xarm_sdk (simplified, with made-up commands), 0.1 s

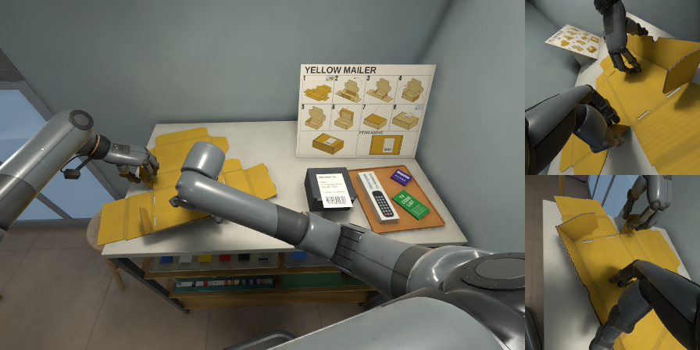R 496 32 32, -24 -14 -96, 84 47 -28, 96, tips 17 -21 118, 28 95 127, 6 97 124, -17 98 121. L 646 188 56, 8 -1 -100, -2 100 -1, 19, tips 17 -23 124, 24 -56 125, 6 -61 125, -14 -61 121. Base. Head -17 50. Camera 119 -24 593, 62 -19 -76, -29 -96 0
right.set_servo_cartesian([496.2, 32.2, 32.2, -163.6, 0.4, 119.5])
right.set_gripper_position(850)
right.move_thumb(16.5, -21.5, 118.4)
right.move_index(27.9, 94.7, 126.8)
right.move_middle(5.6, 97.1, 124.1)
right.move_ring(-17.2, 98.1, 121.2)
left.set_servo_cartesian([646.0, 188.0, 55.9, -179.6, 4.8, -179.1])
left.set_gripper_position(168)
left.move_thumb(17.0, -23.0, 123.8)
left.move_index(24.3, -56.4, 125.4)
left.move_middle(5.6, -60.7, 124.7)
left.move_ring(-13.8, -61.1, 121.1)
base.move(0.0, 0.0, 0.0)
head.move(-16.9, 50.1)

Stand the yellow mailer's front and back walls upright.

right.set_servo_cartesian([499.5, 32.4, 20.4, -162.8, 0.1, 119.6])
right.set_gripper_position(758)
right.move_thumb(17.0, -6.0, 124.0)
right.move_index(28.6, 99.3, 125.1)
right.move_middle(5.6, 101.1, 124.7)
right.move_ring(-17.7, 98.7, 121.2)
left.set_servo_cartesian([649.0, 188.8, 53.5, -179.6, 4.6, -179.0])
left.set_gripper_position(75)
left.move_thumb(17.0, -30.0, 123.8)
left.move_index(23.5, -51.2, 125.2)
left.move_middle(5.6, -55.7, 124.7)
left.move_ring(-13.8, -56.1, 121.1)
head.move(-16.8, 50.0)
